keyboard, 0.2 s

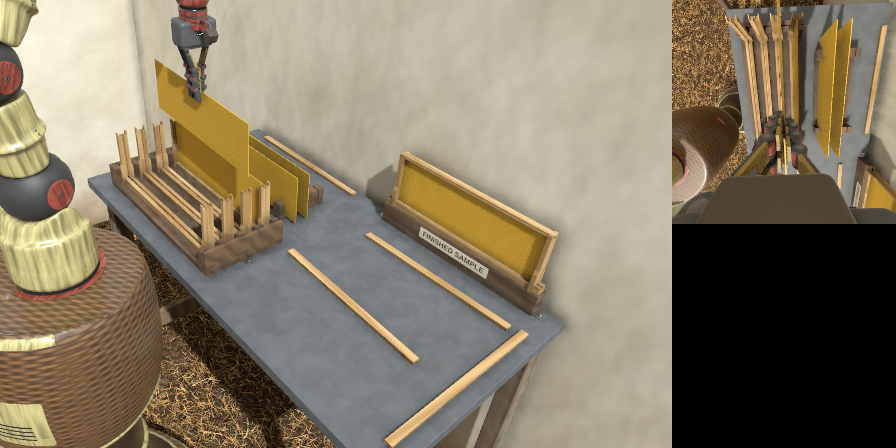R -295 549 1302, -1 100 4, 74 -1 67, 2. Base. Camera 895, 5 58 82, 100 -8 0

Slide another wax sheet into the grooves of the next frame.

> a6 f19 s4 x2
